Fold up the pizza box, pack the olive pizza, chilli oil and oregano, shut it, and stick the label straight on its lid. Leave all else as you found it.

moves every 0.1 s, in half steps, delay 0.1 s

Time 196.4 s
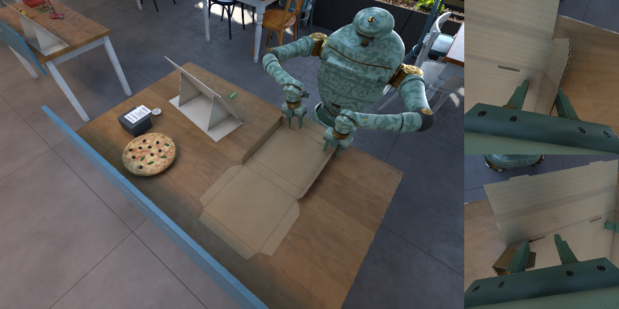C554 R577727456522596482574472438050e547678535 L617733420501600498577498436050e688674416

R482500497
R498500501
R525502508
R546500514502500499500
R550494510509496489500
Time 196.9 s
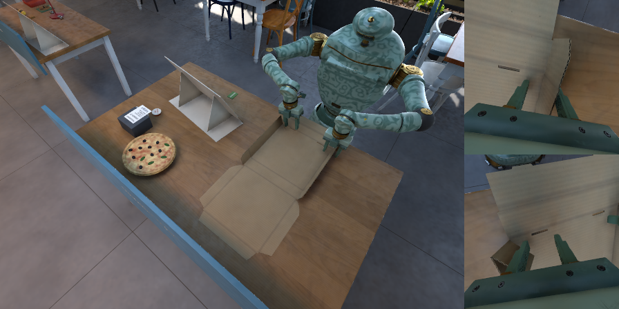C554 R577727456521596482574472438050e547678535 L617733420501600498577498436050e688674416

R547490500516492479460
R540494495518490474460
R537500494518488472464
R533506493518488472500
R529510491518490474500
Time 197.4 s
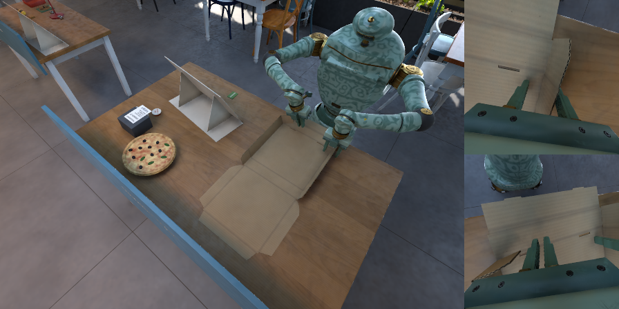C554 R589726456542591499572466440000e552680526 L617733420501600498577498436050e688674416

R526514494515490477500
R522518495513492481500
R513528497507496489500
R504534499502498496500
R500524500
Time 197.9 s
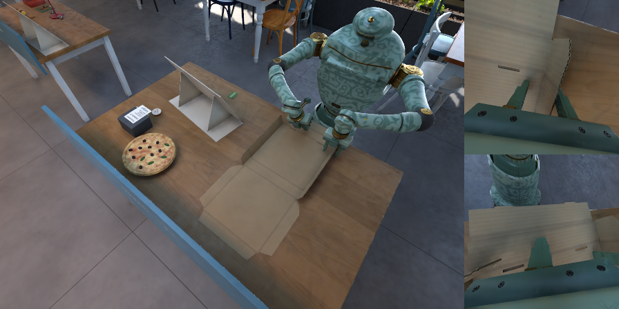C554 R595731455556582512570460441000e557685520 L617733420501600498577498436050e688674416

hold
hold
L513496515508500506500
L526480530517500517500
L534476540519500523500
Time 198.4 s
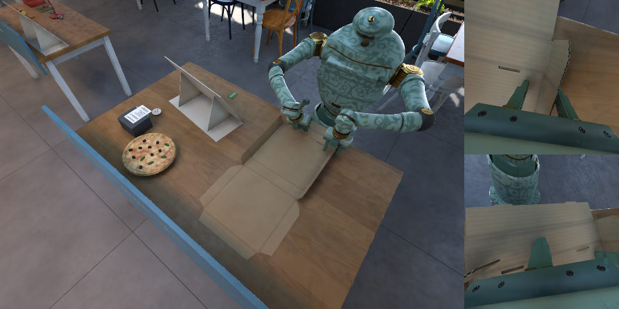C554 R595732455557581512570459441000e557685520 L618732422497600502577503436050e694675414

L536484545519500523500
L532494547517500520500
L522498544514500517500
L504502541
L484502537505502503500
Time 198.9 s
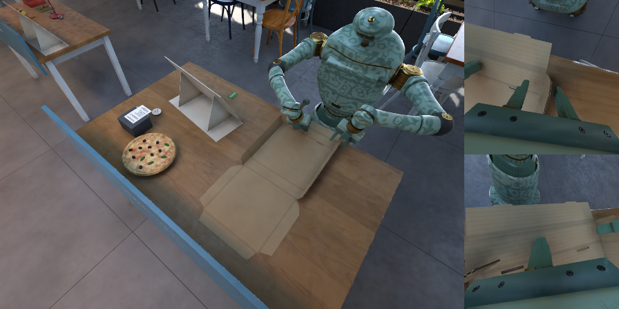C554 R595732455557581512570460441000e557685520 L626729433480597515574525438050e708678412

L468502530
L457500521
L450496509
L449494496
L450494487
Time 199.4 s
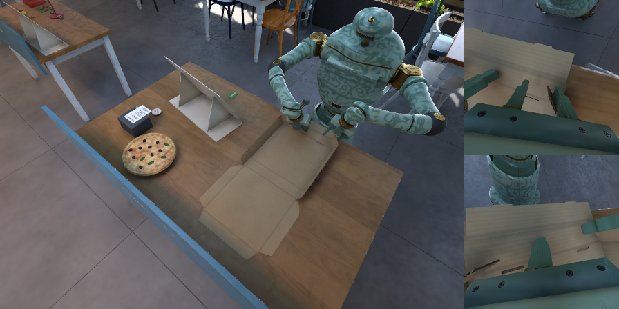C554 R595732455557581512570460441000e557685520 L616728440479596518574528438051e697678414

L452494483
L465496475
L480500467
L493500464
L498500467
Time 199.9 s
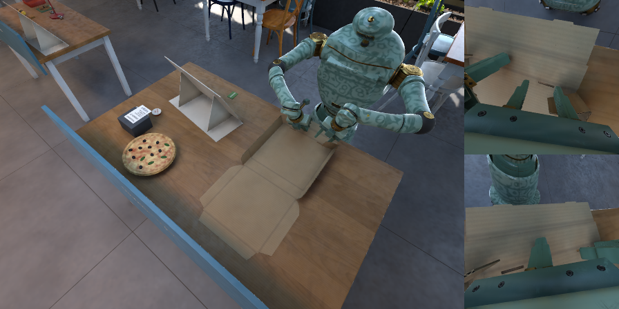C554 R595732455557581512570460441000e557685520 L607727434479596518574528438050e690678415

L502502480
L502502496
L502502524
L508502546499500498460
L535504547496504498460
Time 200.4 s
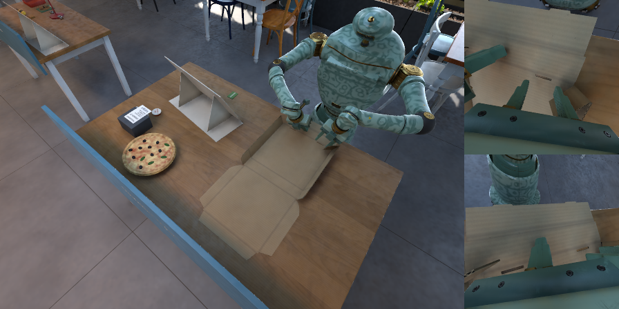C554 R595732455557581512570460441000e557685520 L607727433478596518573528438050e691678415

L558504537492512499461
L555502534480528498500
L537498534471542496500
L527496532466550494500
L523494530465552493500
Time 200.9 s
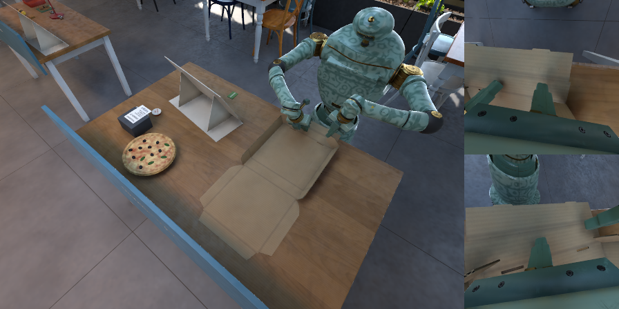C554 R595732455557581512570459441000e557685520 L620727445482598504556514418000e695674414

L522496532464552494500e472484508
L517496533464552494500
L510500533464552494500
L503504534464552494500
L499506535465552496500
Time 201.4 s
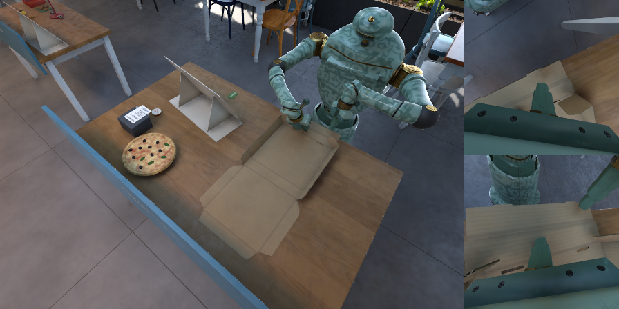C554 R595732455557581512570460441000e557685520 L625727454482596478509479403000e685669417

L494506536463552497500
L493506538462552496500e440494528
L493506538464552494500
L493506538465550496500
L493506538466548497500
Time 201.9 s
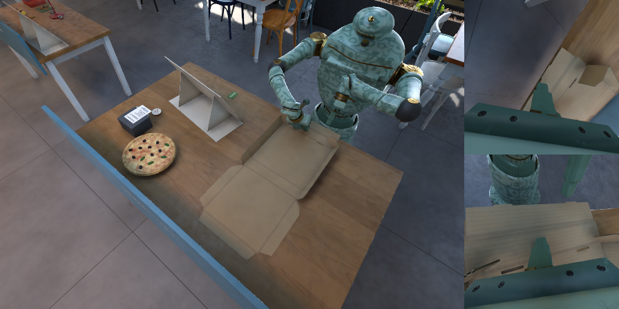C554 R595732455557581512570460441000e557685520 L623728465468585458462448424000e669666425

L494504524479530497500
hold
hold
hold
hold
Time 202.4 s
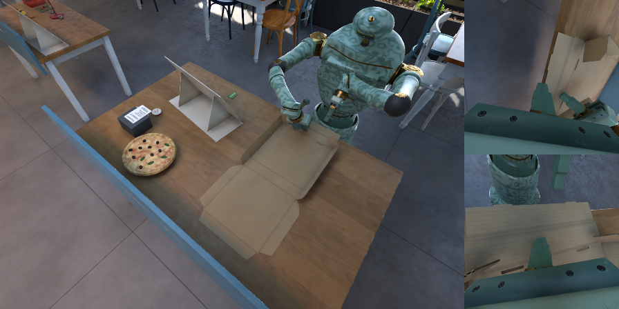C554 R595732455557581512570460441000e557685520 L623729469461580454449440439000e665666428

hold
L500502497
L499504496
hold
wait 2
L495528494
